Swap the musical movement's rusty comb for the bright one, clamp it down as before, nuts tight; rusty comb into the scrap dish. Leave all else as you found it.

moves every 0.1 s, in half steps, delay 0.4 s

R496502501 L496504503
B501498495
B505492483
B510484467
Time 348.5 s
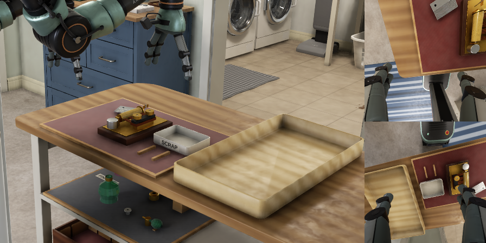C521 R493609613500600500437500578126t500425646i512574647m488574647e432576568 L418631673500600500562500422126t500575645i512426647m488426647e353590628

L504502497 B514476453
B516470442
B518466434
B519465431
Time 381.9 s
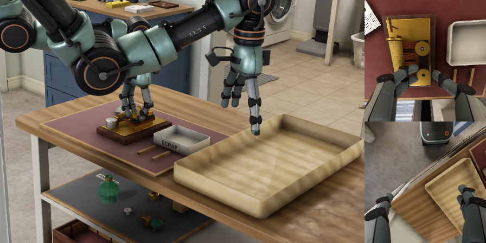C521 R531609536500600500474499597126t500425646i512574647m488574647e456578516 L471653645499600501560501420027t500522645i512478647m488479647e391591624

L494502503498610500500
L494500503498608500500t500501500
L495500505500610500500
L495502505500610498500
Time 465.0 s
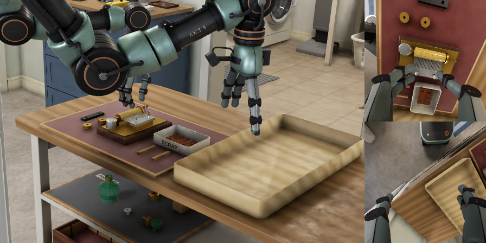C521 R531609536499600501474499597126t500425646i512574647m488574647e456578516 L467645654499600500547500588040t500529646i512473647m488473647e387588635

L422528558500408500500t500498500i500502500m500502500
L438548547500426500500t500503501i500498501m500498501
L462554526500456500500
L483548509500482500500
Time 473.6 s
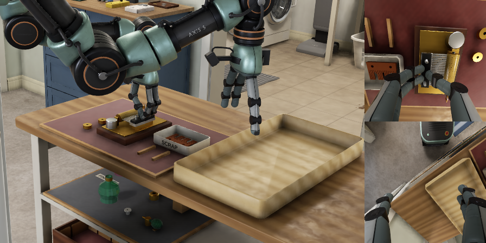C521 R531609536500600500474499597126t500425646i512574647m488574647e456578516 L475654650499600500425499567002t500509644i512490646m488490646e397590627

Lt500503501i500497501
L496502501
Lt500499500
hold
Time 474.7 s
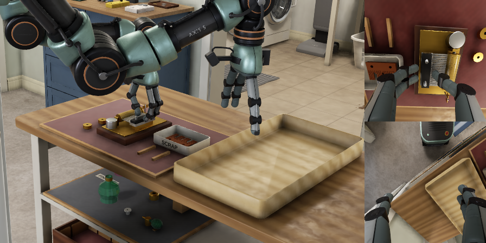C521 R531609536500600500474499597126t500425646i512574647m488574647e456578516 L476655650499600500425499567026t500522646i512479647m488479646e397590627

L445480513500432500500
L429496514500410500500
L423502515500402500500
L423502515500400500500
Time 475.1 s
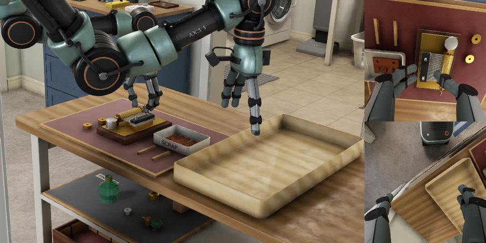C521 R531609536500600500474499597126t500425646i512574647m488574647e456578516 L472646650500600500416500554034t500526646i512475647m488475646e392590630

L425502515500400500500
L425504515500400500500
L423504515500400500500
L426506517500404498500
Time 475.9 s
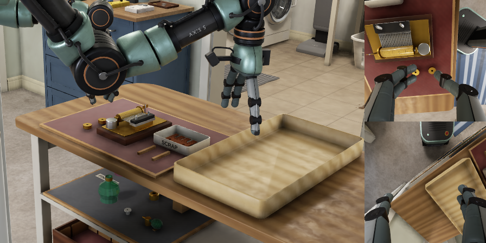C521 R531609536500600500474499597126t500425646i512574647m488574647e456578516 L442646655500600500436500424034t500526646i512475647m488475646e360579646

L494530501
L496514503
L496506503
hold
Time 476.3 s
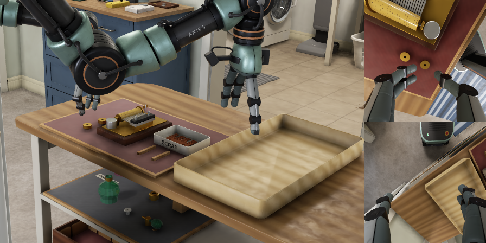C521 R531609536500600500474499597126t500425646i512574647m488574647e456578516 L434655656500600500465500406034t500526646i512475647m488475646e355577645

hold
hold
L498516502
L498532500
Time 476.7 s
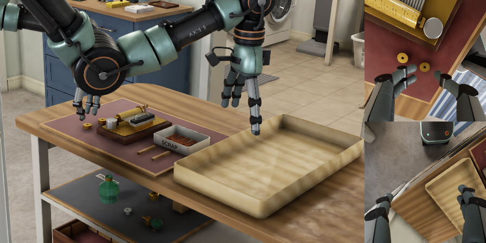C521 R531609536500600500474499597126t500425646i512574647m488574647e456578516 L435658656499600500465500406034t500526646i512475647m488475646e356579642

L498536500
L498532502
L496526503
L496520503
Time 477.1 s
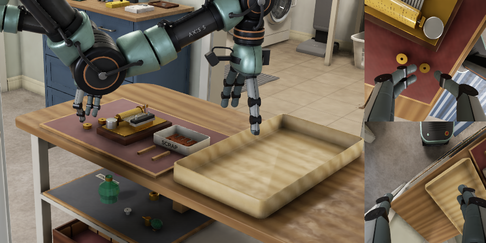C521 R531609536500600500474499597126t500425646i512574647m488574647e456578516 L435660656499600500465500406034t500526646i512475647m488475646e357580642

hold
hold
hold
Lt500496500i500505500m500504500
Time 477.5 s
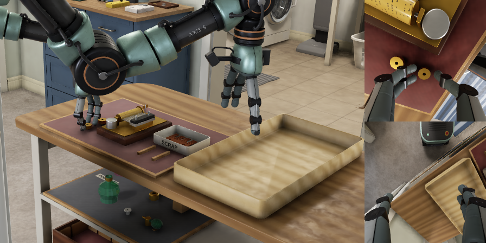C521 R531609536500600500474499597126t500425646i512574647m488574647e456578516 L435666656499600500465500406034t500526646i512475647m488475646e359583637

Lt500495500m500505500
Lt500495500i500506500
Lt500495500i500506500m500505500
Lt500495500i500506500m500505500
Lt500495500i500506500m500505500
Lt500499500i500506500m500500501
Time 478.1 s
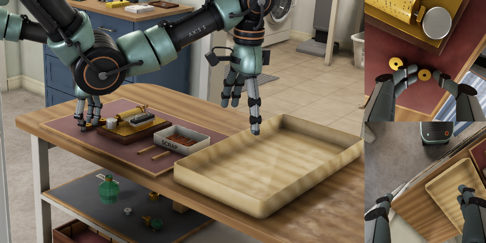C521 R531609536500600500474499597126t500425646i512574647m488574647e456578516 L435666656500600500465500406029t500523646i512478647m488478646e359583637

Li500504500m500499500
Lt500493497i500506497m500505498
Lt500486495i500510496m500511496
Lt500482492i500513494m500514495
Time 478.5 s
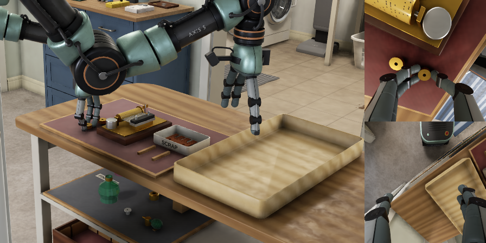C521 R531609536500600500474499597126t500425646i512574647m488574647e456578516 L435666656500600500465500406020t500519646i512483647m488482647e359583637

Lt500488496i500509497m500509498
Lm500509497
hold
hold
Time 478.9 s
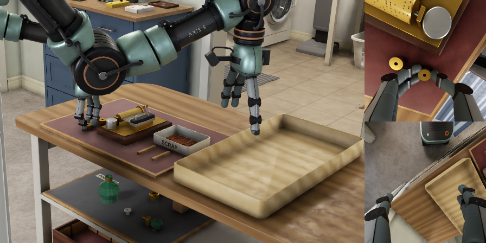C521 R531609536500600500474499597126t500425646i512574647m488574647e456578516 L435666656499600500465500406017t500517645i512485647m488483646e359583637

L496486503
L496468503
L494460503
L494458503
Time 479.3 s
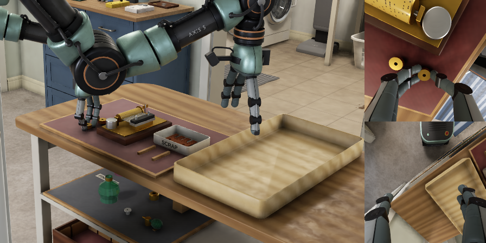C521 R531609536500600500474499597126t500425646i512574647m488574647e456578516 L435666656499600500465500406017t500517645i512485647m488483647e359583637

L500448502500494500500
L511438502500482500500
L533442502500452500500
L558452503500424500500
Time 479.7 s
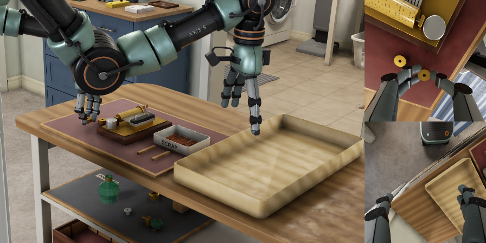C521 R531609536500600500474499597126t500425646i512574647m488574647e456578516 L435659656500600500465500406017t500517645i512485647m488483647e357580642

L573472500500408498500t500487495i500510496m500510497
L577492499500400498500t500485494i500511496m500511496
L579500499500396500500t500484493i500512495m500513495
L579502499500396500500
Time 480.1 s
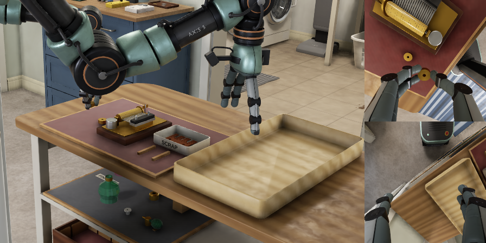C521 R531609536500600500474500597126t500425646i512574647m488574647e456578516 L441647655499600501491500400017t500517645i512485647m488483647e362579645

L577502499502396500500
L575502500502400500500
L573502498502404498500
L565506500502414498500
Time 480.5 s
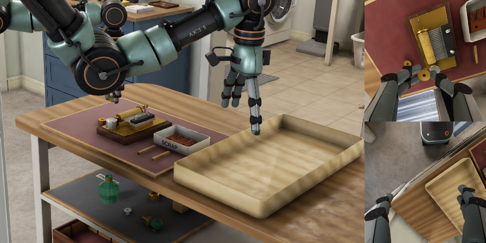C521 R531609536500600500474500597126t500425646i512574647m488574647e456578516 L456644655499600500553500415016t500517645i512485647m488483647e375586640

L539520501500444500500
L516530501500472500500
L500526502500490498500
L494512503
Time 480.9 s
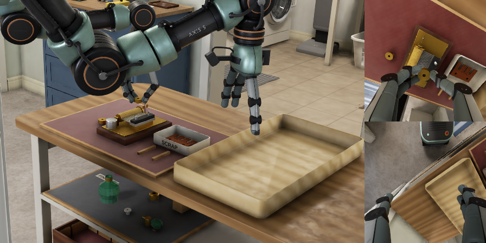C521 R531609536500600500474500597126t500425646i512574647m488574647e456578516 L474644654499600500597501475016t500517645i512485647m488483647e395588633

L495504505
hold
hold
hold
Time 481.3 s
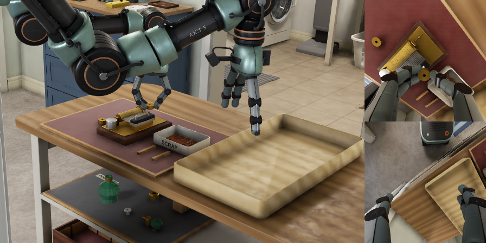C521 R531609536500600500474499597126t500425646i512574647m488574647e456578516 L480649654499600500600501502016t500517645i512485647m488483647e402588630

L495502505
L491502508
hold
hold
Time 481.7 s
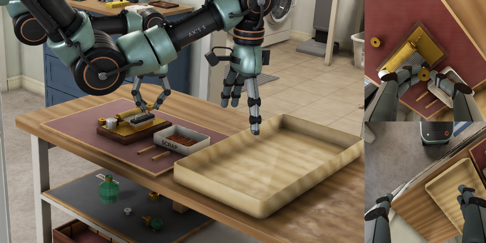C521 R531609536500600500474499597126t500425646i512574647m488574647e456578516 L480649654500600500600500502016t500517645i512485647m488483647e401588630

L496504501
L496506501
L496508503
L496508503
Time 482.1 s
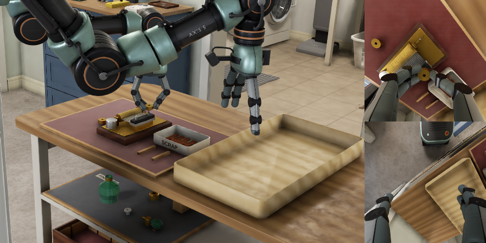C521 R531609536500600500474499597126t500425646i512574647m488574647e456578516 L480649655500600500600500502016t500517645i512485647m488483647e401588631

L496508503
L496508501
hold
L496502503
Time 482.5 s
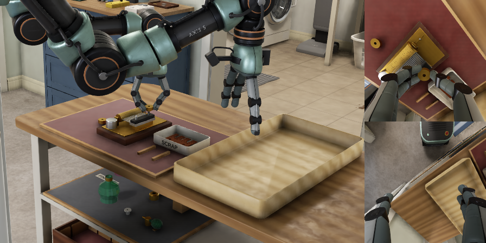C521 R531609536500600500474499597126t500425646i512574647m488574647e456578516 L480650655500600500600500502016t500517645i512485647m488483647e401588631

hold
hold
L496504503t500486494i500511496m500511496
L496508503t500487495i500510496
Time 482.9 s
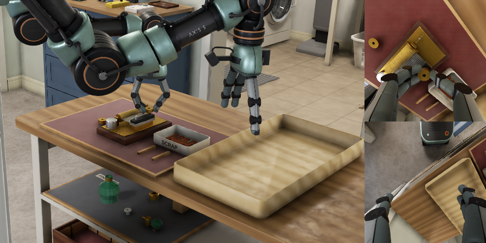C521 R531609536500600500474499597126t500425646i512574647m488574647e456578516 L480652655500600500600500502016t500517645i512485647m488483646e401588631

L496508503t500488495m500510496
L496506503500506500500i500509497m500510497
L496502503500544500500t500489496
L496502501500586500500m500509497
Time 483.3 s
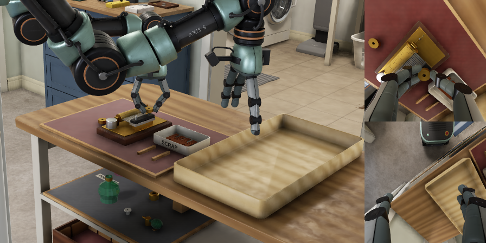C521 R531609536500600500474499597126t500425646i512574647m488574647e456578516 L480652655500600500600500502016t500517645i512485647m488483646e401588631

L496504501500606500500i500509497
L494504501500608500500
L494502501500608498500
L494504503500610500500
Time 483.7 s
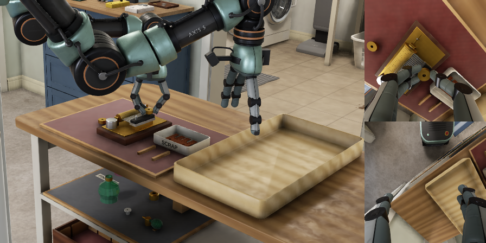C521 R531609536500600500474499597126t500425646i512574647m488574647e456578516 L480653655499600500598501479017t500517645i512485647m488482646e402588630

L493504503500612500500
L493502503500608500500
L493504503500610500500
L493504505500612500500
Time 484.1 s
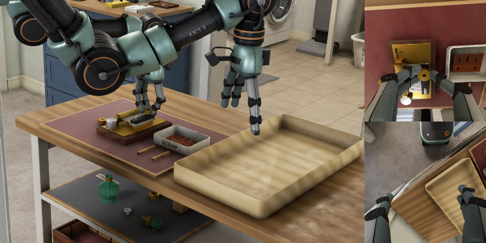C521 R531609536500600500474499597126t500425646i512574647m488574647e456578516 L480653654500600500560500420017t500517645i512485647m488483646e401588630

L493502505498608500500t500489496i500508497m500508498
L493502505500610500500
L493504507500608500500
L493504507500608500500
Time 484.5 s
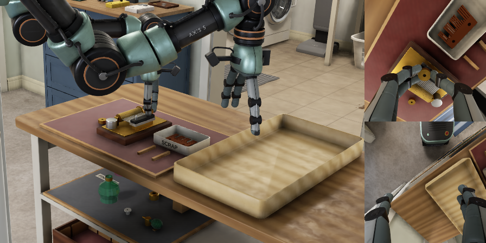C521 R531609536500600500474499597126t500425646i512574647m488574647e456578516 L479653654500600501481501402017t500517645i512485647m488483646e401588630

L493502507500610500500
L496504509500608500500
L496504509500610500500
L496502509500610500500
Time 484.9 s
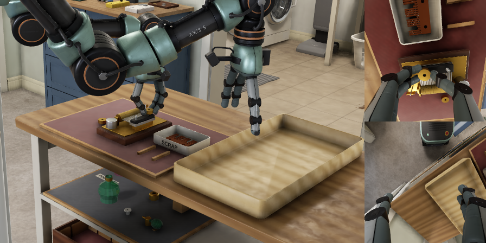C521 R531609536500600500474499597126t500425646i512574647m488574647e456578516 L479653654500600500415500447017t500518646i512485647m488483646e400588630

L498504509500612500500
L498504509500608500500
L500502508500610500500
L500504508502610500500
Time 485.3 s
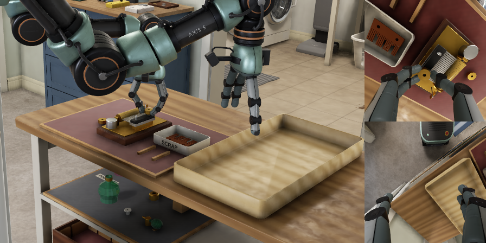C521 R531609536500600501474499597126t500425646i512574647m488574647e456578516 L479653654500600500403500525017t500517645i512484647m488483646e400588630

L499504506502606500500
L501502504500608500500
L501504504500608500500
L501504504500608500500
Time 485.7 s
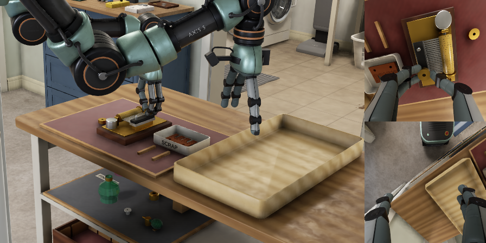C521 R531609536500600501474499597126t500425646i512574647m488574647e456578516 L479653655500600500464500593017t500517645i512484647m488482647e401588631

L498502502500610500500
L498504502500600500500
L498504502500562500500
L496502503500522500500
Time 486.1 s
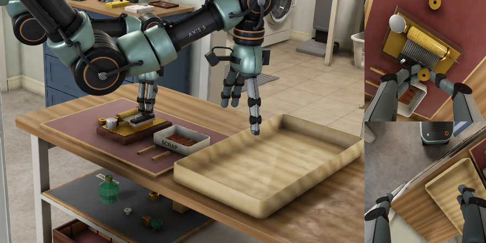C521 R531609536500600500474499597126t500425646i512574647m488574647e456578516 L479653655500600500534500594017t500517645i512484647m488482647e401588631

hold
hold
Lt500495498i500505498m500505498
L496502503500492498500t500501500i500501500m500501500
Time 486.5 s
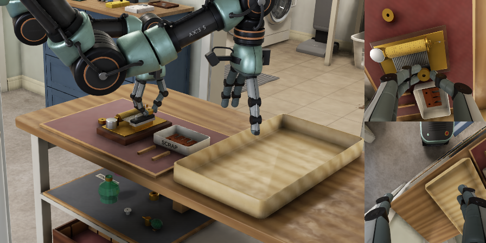C521 R531609536500600500474499597126t500425646i512574647m488574647e456578516 L480653655499600500586500551017t500517645i512484647m488482647e402588630

L496504503500452498500t500502500i500498500m500499500
L497504505500412500500t500503500i500497500m500497500
L497502505500394500500t500503500i500496500m500496500
L496500503500390498500t500503500i500496500
L494502501500390498500m500498500
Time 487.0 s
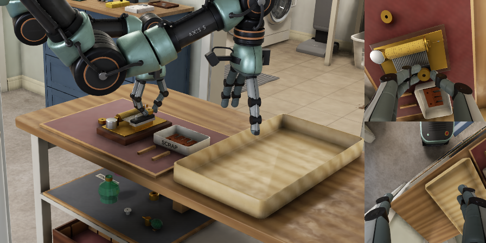C521 R531609536500600500474499597126t500425646i512574647m488574647e456578516 L480653655499600500585500552018t500517645i512484647m488482647e401588631

L494502501500390500500i500498500m500500499
L494502501500390500500m500501500
L494502501500388500500t500501500m500501500
L494502501500388500500
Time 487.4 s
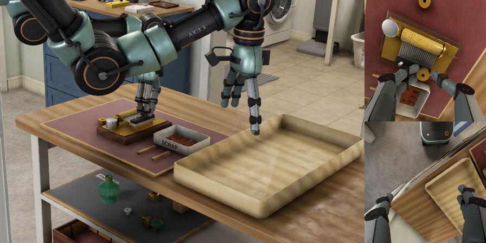C521 R531609536500600500474499597126t500425646i512574647m488574647e456578516 L479653656500600500527500596026t500521645i512479647m488477647e401588631

L494502501500390500500
L494502499500390500500
L496502499500390500500
L496500499500388500500
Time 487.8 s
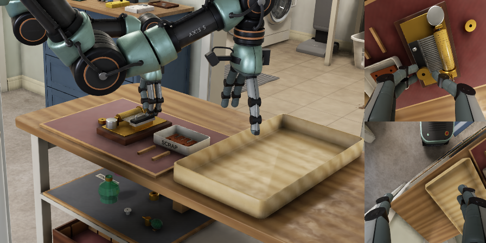C521 R531609536500600500474499597126t500425646i512574647m488574647e456578516 L479653655500600500439500579028t500522645i512478647m488478647e401588631

L496500501500390500500
L496502501502390498500
L496502501502388498500
L496502501500388500500i500501500
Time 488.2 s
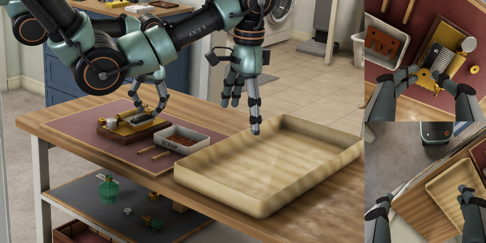C521 R531609536500600500474499597126t500425646i512574647m488574647e456578516 L479653655499600500402499519028t500523646i512478647m488478647e401588630

L498502502500388500500
L500502502500388500500
L498502500500390498500
L496500501500390498500
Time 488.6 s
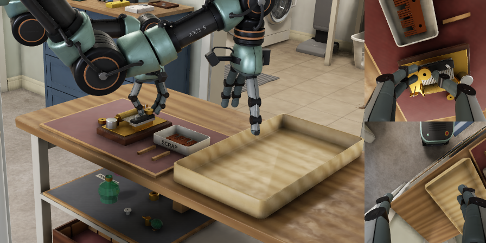C521 R531609536500600500474499597126t500425646i512574647m488574647e456578516 L479653654500600501426500432028t500523646i512478647m488478647e400588630

L496500503500390500500
L499502504500386500500
L498502502500390500500
L498502502500390500500
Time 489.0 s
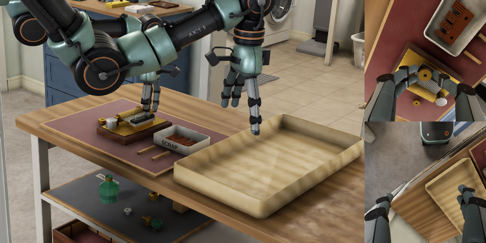C521 R531609536500600500474499597126t500425646i512574647m488574647e456578516 L479653654500600500491500400028t500523646i512478647m488478647e401588630

L497502505502390500500
L497502505502388500500
L496500503500398500500
L496500503500436498500
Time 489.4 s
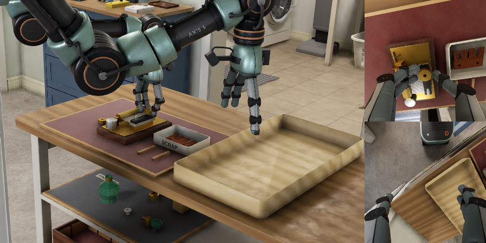C521 R531609536500600500474499597126t500425646i512574647m488574647e456578516 L480653654500600500575500434028t500523646i512478647m488478647e401588630

L495502505500478500500
L494502503500496500500
hold
hold
